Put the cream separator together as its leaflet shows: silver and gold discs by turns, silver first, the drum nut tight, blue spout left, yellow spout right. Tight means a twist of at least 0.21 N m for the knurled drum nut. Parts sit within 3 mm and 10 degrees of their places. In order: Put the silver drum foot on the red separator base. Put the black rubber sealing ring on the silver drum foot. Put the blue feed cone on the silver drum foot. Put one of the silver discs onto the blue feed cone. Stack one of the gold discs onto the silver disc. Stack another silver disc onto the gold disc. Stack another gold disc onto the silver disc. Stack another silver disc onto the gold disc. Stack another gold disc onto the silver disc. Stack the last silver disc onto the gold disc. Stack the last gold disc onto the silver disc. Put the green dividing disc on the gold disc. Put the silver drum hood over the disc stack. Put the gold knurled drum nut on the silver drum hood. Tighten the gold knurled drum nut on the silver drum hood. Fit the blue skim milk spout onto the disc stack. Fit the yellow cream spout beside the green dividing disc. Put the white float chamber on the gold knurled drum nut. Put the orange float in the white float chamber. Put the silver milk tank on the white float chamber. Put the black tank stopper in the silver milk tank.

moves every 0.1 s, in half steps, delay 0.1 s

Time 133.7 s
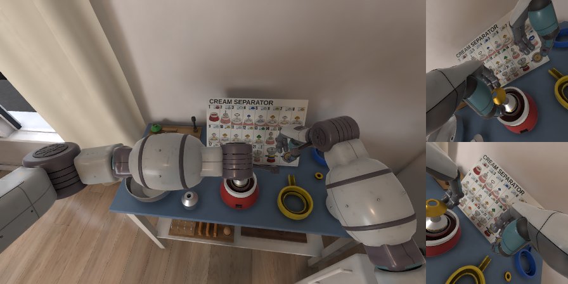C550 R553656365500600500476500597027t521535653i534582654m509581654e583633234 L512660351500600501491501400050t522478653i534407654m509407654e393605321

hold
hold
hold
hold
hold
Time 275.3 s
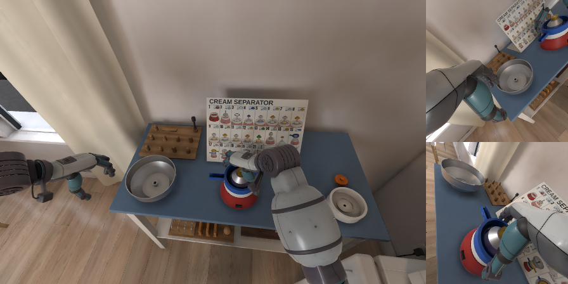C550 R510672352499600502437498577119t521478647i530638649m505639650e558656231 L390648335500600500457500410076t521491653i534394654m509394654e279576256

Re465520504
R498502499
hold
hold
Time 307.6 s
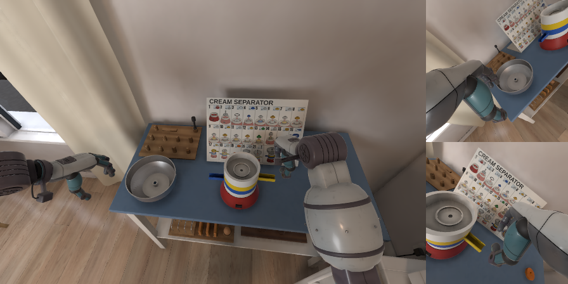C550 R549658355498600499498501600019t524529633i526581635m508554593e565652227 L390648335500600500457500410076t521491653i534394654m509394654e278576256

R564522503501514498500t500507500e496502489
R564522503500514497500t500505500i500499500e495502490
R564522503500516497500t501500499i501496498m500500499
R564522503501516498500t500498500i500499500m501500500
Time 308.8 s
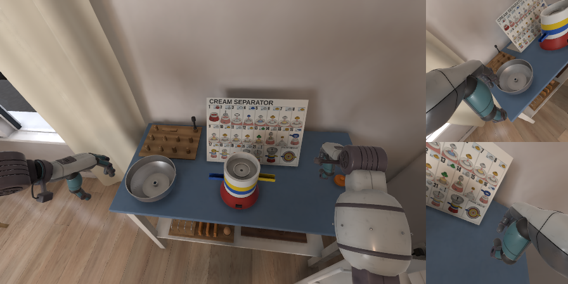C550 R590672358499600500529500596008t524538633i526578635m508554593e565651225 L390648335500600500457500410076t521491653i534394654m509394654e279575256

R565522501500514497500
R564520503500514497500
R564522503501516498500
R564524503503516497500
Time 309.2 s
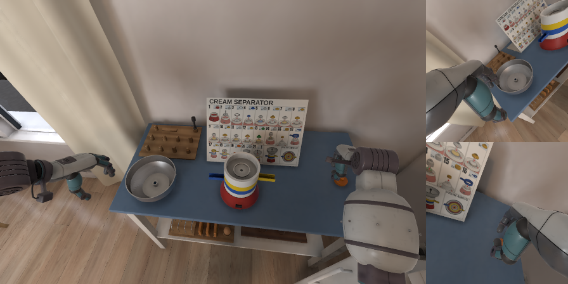C550 R606677359499600501541500591008t524538633i526578635m509554593e566650228 L390648335500600500457500410076t521491653i534394654m509394654e279575256

R561526503501514496500
R551528502500512497500
R540532503501512498500
R526538501
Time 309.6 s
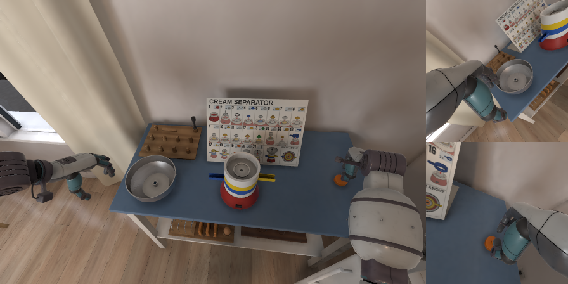C550 R617684360500600501550499587008t524538633i526578635m509554593e566650231 L390648335500600500457500410076t521491653i534394654m509394654e279575256

R517536499
R508528499
R503520500
R500512500
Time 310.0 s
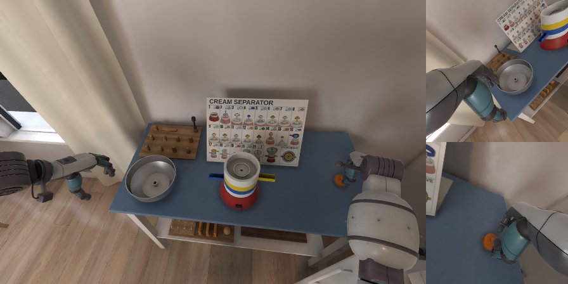C550 R619690360500600501551499586008t524538633i526578635m509554593e565651231 L390648335500600500457500410076t521491653i534394654m509394654e279575256

hold
hold
hold
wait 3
R500512500
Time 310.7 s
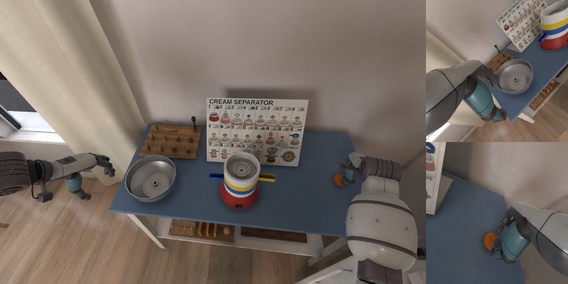C550 R619691360501600502551498586008t524538633i526578635m509554593e565651231 L390648335500600500457500410076t521491653i534394654m509394654e279575256

R500526503
R500532503
R500526500
R498516499
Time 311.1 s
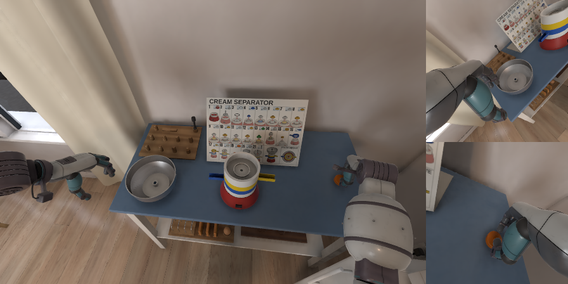C550 R619696360500600501551499586008t524538633i526578635m509554593e564652231 L390648335500600499457500410076t521491653i534394654m509394654e279575256

hold
hold
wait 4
R502502501
R502504501
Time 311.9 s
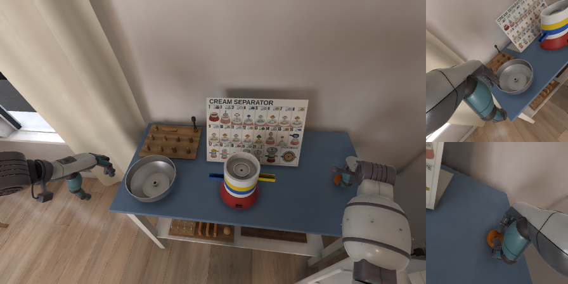C550 R619697360501600502551498586008t524538633i526578635m509554593e563652231 L390648335500600500457500410076t521491653i534394654m509394654e279575256

R500506500
R500506500
R500506500
R500506500
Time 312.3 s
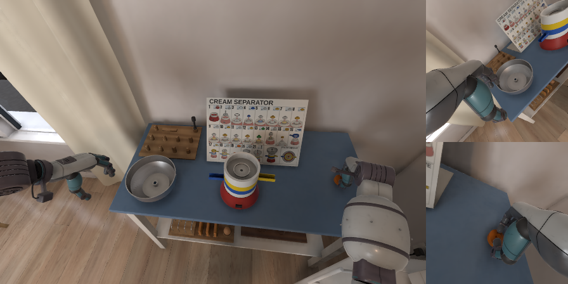C550 R619698360501600502551498586008t524538633i526578635m509554593e563652231 L390648335500600500457500410076t521491653i534394654m509394654e279575256

R500508500
R500508500
R500500500
hold
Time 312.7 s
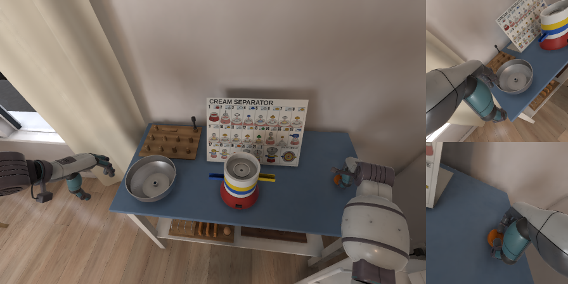C550 R619698360501600502551498586008t524538633i526578635m509554593e563652231 L390648335500600500457500410076t521491653i534394654m509394654e279575256

hold
hold
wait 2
Rt500503500i500498501
Rt500506500i501496500
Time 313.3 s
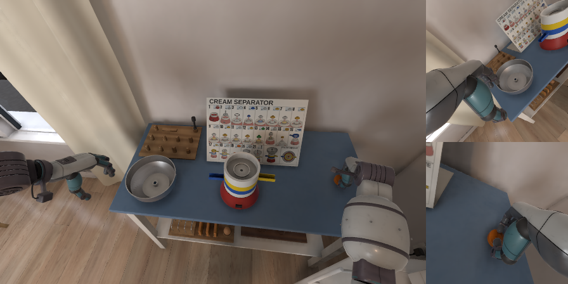C550 R619698360501600502551498586007t524539633i526578635m509554593e563652231 L390648335500600500457500410076t521491653i534394654m509394654e279575256

Ri501495500
Rt500499500i501495500
Rt500498500i499500500
Rt500501499i500499499m500500499
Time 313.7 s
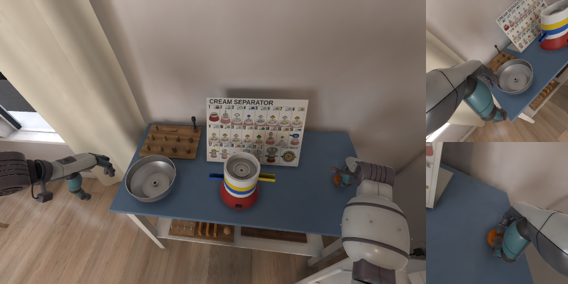C550 R619698360501600502551498586002t524541633i527573635m509554593e563652231 L390648335500600500457500410076t521491653i534394654m509394654e279575256

Rt500504498i500499499m500499496
Rt500503499
Rt500503499i500497499m500500496
Rm500500496
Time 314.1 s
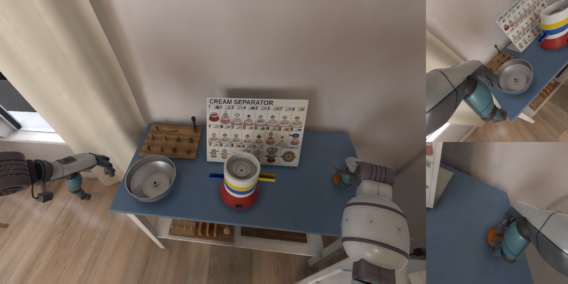C550 R619698360501600502551498586000t524543633i527573635m509554589e563652231 L390648335500600500457500410076t521491653i534394654m509394654e279575256

Rm500500496
Rm500500496
Rm500500496
R500496500
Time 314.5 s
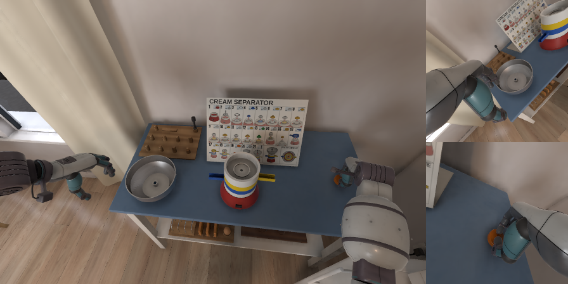C550 R619698360501600502551498586000t524543633i527573635m509554583e563652231 L390648335500600500457500410076t521491653i534394654m509394654e279575256

R498480499m500501498
R493462499
R472450499500494500500
R446448498497488500500
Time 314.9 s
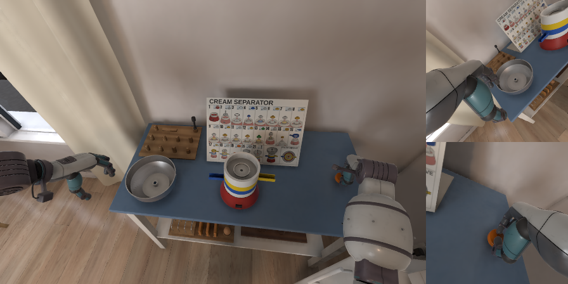C550 R617691360501600502549498587001t524543633i527573635m509555581e564652230 L390648335500600500457500410076t521491653i534394654m509394654e279575256

R423448497497484500500
R409448498499482502500
R403450495497480503500
R403448495497480503500
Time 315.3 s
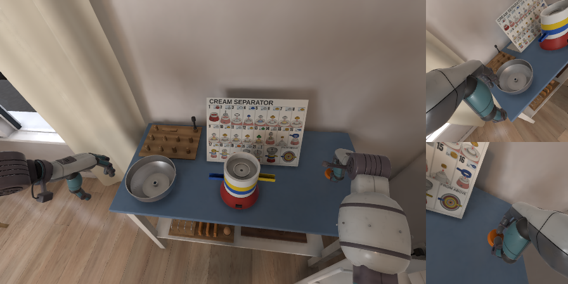C550 R601682359501600501539499592001t524543633i527573635m509555581e564652227 L390648335500600499457500410076t521491653i534394654m509394654e279575256

R403448498497480503500
R403450498496478502500
R402450497496478502500
R402448497497480503500
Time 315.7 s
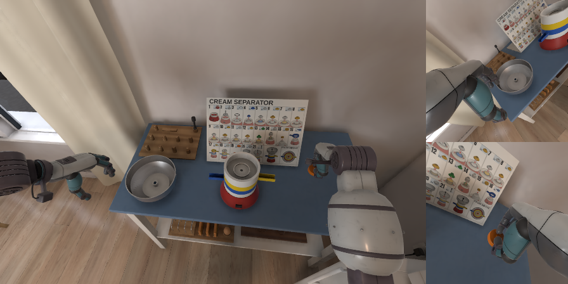C550 R581670358501600499525500597001t524543633i527573635m509555581e565652225 L390648335500600499457500410076t521491653i534394654m509394654e279575256

R403448495497480503500
R402448497497480503500
R403448498497480503500
R403448498497478503500e500498534
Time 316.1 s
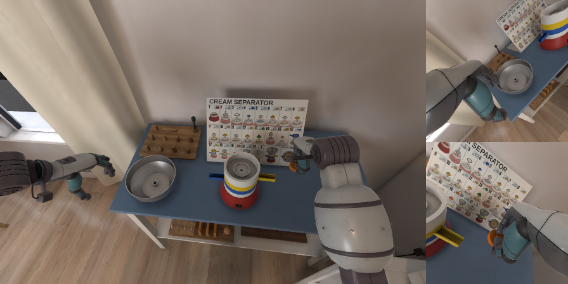C550 R557658356501600498509502600001t524543633i527573635m509555581e566651228 L390648335500600499457500410076t521491653i534394654m509394654e279575256

R403448498496478502500
R402446497496480502500
R402446497497480503500
R402450497497480503500
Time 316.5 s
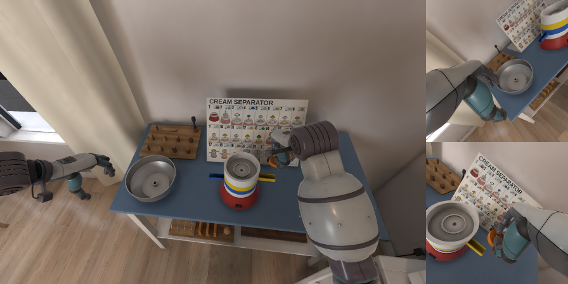C550 R536647354501600497493503600001t524543633i527573635m509555581e566650237 L390648335500600500457500410076t521491653i534394654m509394654e279575256

R399452497497478503500
R402464497497478503500
R412500498497482503500e474510533
R430532498497486503500e471518509
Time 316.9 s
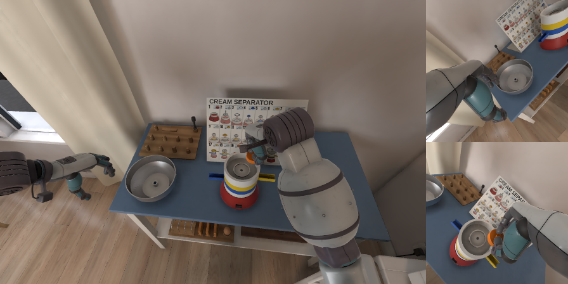C550 R516641353502600495479505598001t524543633i527573635m509555581e563650246 L390648335500600499457500410076t521491653i534394654m509394654e279575256

R462544498499492502500e479518490
R487536499e489512482
R498520499
hold
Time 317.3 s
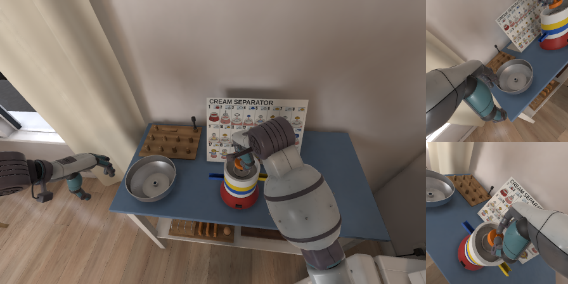C550 R511648352501600495475505597001t524543633i527573635m509555581e560653244 L390648335500600500457500410076t521491653i534394654m509394654e279575256

hold
hold
hold
hold
R500500500
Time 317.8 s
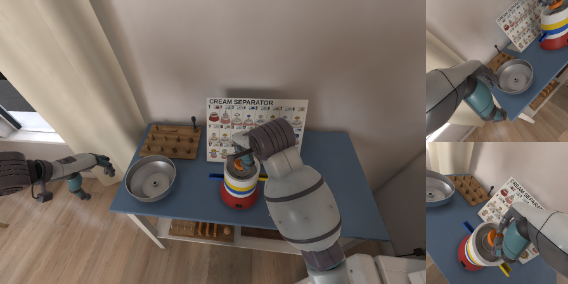C550 R511648352501600495475505597001t524543633i527573635m509555581e560653244 L390648335500600500457500410076t521491653i534394654m509394654e279576256

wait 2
R500502500
R500504500
R501516498
R501526498
R500532500
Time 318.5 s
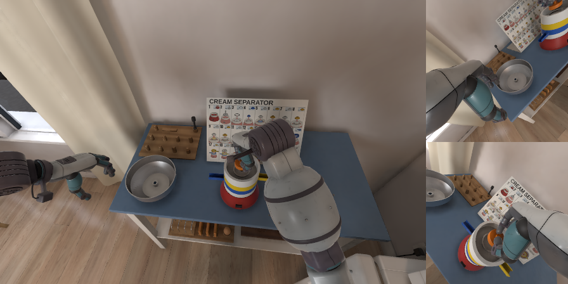C550 R511650352501600495475505597001t524543633i527573635m509555581e559653242 L390648335500600500457500410076t521491653i534394654m509394654e279576256

R500528500
R500518500
hold
hold
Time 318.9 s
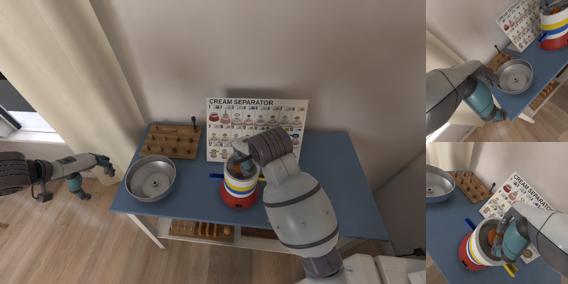C550 R511655352501600495475505597001t524543633i527573635m509555581e559654240 L390648335500600500457500410076t521491653i534394654m509394654e279575256

hold
R500502500
R500506500
R500508500
R500508500
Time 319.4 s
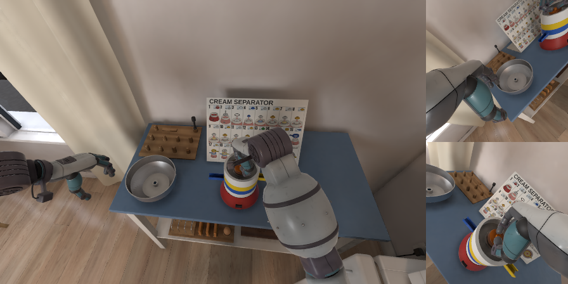C550 R511656352501600495475505597001t524543633i527573635m509555581e559654239 L390648335500600500457500410076t521491653i534394654m509394654e279576256

R500508500
R500508500
R500500500
hold
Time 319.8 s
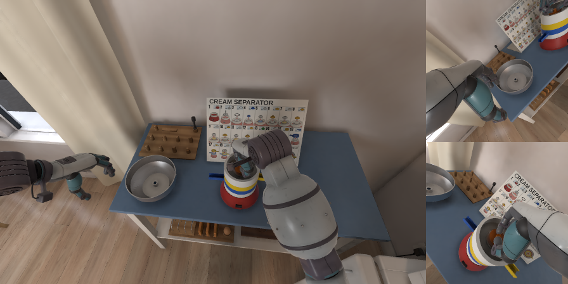C550 R511657352501600495475505597001t524542633i527572634m509555581e559654238 L390648335500600500457500410076t521491653i534394654m509394654e279576256

hold
Rt501503499
hold
hold
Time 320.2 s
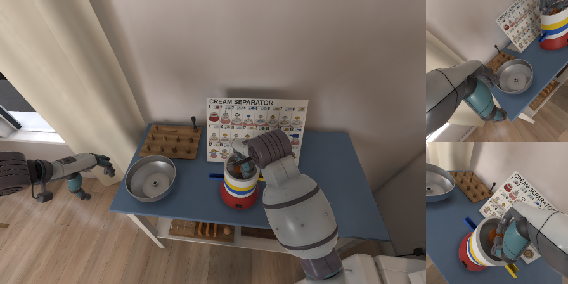C550 R511657352501600495475505597001t524542633i527572635m509555581e559654239 L390648335500600500457500410076t521491653i534394654m509394654e279576256

L508504507t500498500i499502500m500501500
Rt500501500i500499500 L518510513500498500500t500495500i499505500m500505500
R502500501t500499500i500500499 L530520523t500491500i500508500m500508500
Ri500501500 L539526534500496500500t500490500i500510500m500510500
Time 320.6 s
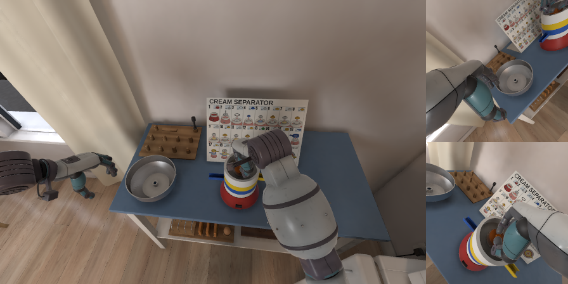C550 R511657352501600495475505597002t524542633i527573635m509555581e559654239 L394650337500600499458499409067t521486653i533399654m509398654e281578260

Rt500499500i500501500 L551532542503496500500t500489500i500511500m500510500
R500496500i500501500 L558536546503496500500t500490500i500511500m500511500
R501484498 L560538547501496498500t500491500i500506500m500511500e551538566
R506470500500498500500i500501500m500500501 L560538547503494500500t500492500i500505500m500505500e554534563
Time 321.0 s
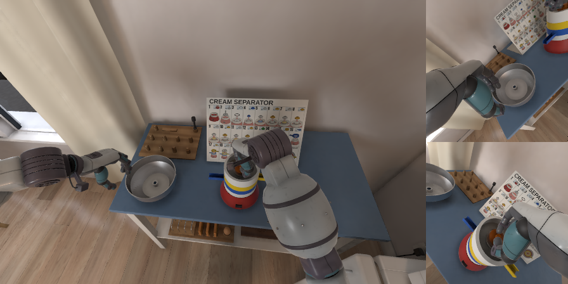C550 R511655352501600495475505597003t524541633i527574634m509555581e559654239 L405658347501600500460500408041t521473653i534412655m509412655e290586274

R525464498500494500500m500499506 L560538547t500497500i500504500m500503500
R551466494502488501500i500501501m500500507 L558536546503496500500t500501500i500501500
R578482486502482501500m500500507 L551538539501496498500t500496499i500502500m500504499
R598492485503478503500m500500506e549470455 L543536532503496500500t500498500i500501500m500501500
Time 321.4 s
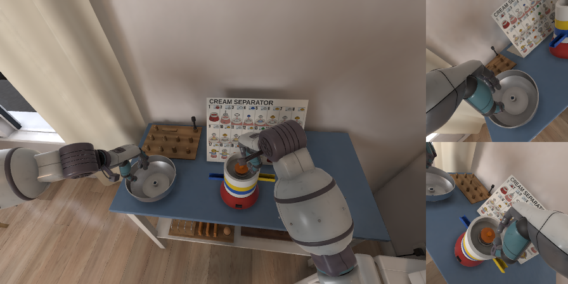C550 R521649351502600496467504594004t524541633i527575635m509554588e567649238 L417666357501600500464500407034t521470653i534415655m509416654e302594286

R607496484503476503500e546470453 L528532519t500497500m500501500
R605498486503476503500i500501500e542468457 L512526508t500501500m500499500
R600496486503478503500e537468466 L500514503t500501500m500499500
R591498487502480501500e531472474
